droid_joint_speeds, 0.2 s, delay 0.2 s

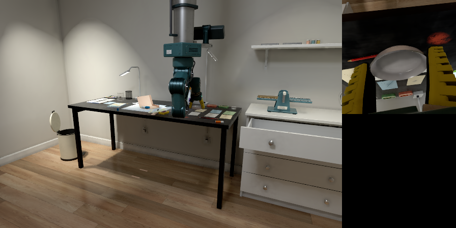R joints -37 -65 68 124 0 -100 0, 246 113 861, 37 29 -88, -61 79 0, 76. Torso joints 258. Base. Camera -917 -1055 1219, 60 77 -24, 79 -61 0

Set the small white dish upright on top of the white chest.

[0.02, 0.02, 0.01, -0.03, 0.01, -0.01, -0.01, 0.28, 0.000, 0.149, -0.293, -0.10]
